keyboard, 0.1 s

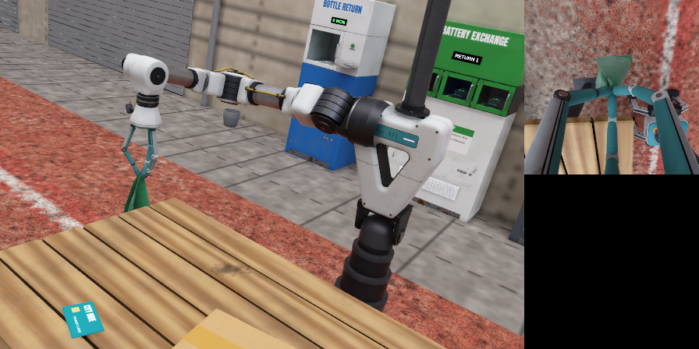R -258 541 1248, 0 100 0, 95 0 33, 2, tips 0 -6 200, 6 5 200, -7 5 200. Base. Camera 589, 6 36 93, 99 -17 0

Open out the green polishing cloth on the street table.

> d4 f3 s10 e3 z13
